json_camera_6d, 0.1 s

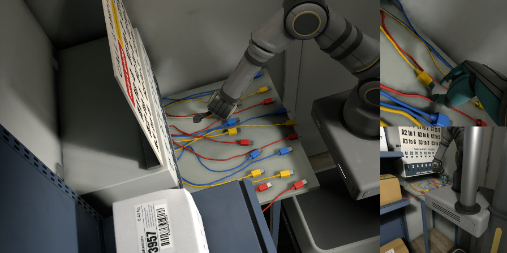R 95 -48 1237, 17 52 84, -7 -84 53, 14, tips 13 20 104, 13 58 105, 5 37 59. Base. Camera 1883, -17 -52 -84
{"arm": {"position": [0.095, -0.048, 1.237], "rotation": [-0.983, 0.151, 0.103, -0.074, -0.844, 0.532], "gripper": 0.014, "thumb": [0.013, 0.020, 0.104], "index": [0.013, 0.058, 0.105], "middle": [0.005, 0.037, 0.059]}, "base": [0.000, 0.000, 0.000]}

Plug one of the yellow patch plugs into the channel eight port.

{"arm": {"position": [0.093, -0.048, 1.236], "rotation": [-0.970, 0.185, 0.158, -0.074, -0.842, 0.535], "gripper": 0.016, "thumb": [0.013, 0.020, 0.104], "index": [0.012, 0.061, 0.105], "middle": [0.005, 0.037, 0.061]}, "base": [0.000, 0.000, 0.000]}
